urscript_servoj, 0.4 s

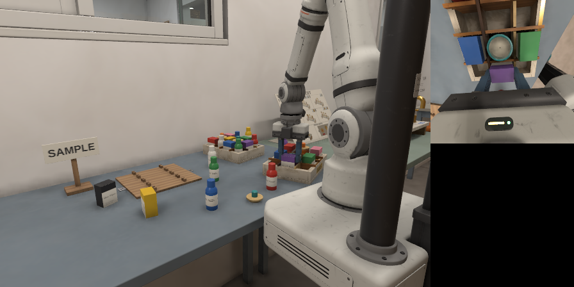R joints 17 12 143 -1 25 49, 360 -93 73, 0 -1 -100, -90 -43 0, 47. Torso joints 520. Base. Camera -288 583 368, 83 -49 -25, -51 -86 -3
servoj([0.2965, 0.2078, 2.4890, -0.0165, 0.4400, 0.8492])
rq_move(146)
set_torso([0.520])
set_base([0.000, 0.000, 0.0000])

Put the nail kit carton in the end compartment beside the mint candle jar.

servoj([0.2982, 0.2256, 2.4929, -0.0171, 0.4196, 0.8483])
rq_move(118)
set_base([0.000, 0.000, -0.0003])
